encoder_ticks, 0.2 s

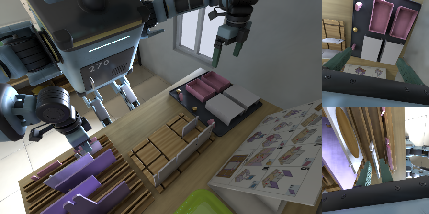R joints 137 65 -111 138 -91 80 162, 360 -263 839, 0 0 -100, -100 0 0, 22. L joints 143 54 -93 104 -75 101 -136, 495 292 999, 0 0 -100, 10 99 0, 110. Torso joints 334. Base. Camera 746 -237 1322, -53 43 -73, 66 75 -4
3608,2786,785,3620,1012,2964,3893,22,3672,2668,992,3226,1198,3193,505,110,334,0,0,2048

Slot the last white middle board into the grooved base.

3579,2784,773,3617,975,2947,3898,22,3672,2668,992,3227,1198,3193,505,110,334,0,0,2048
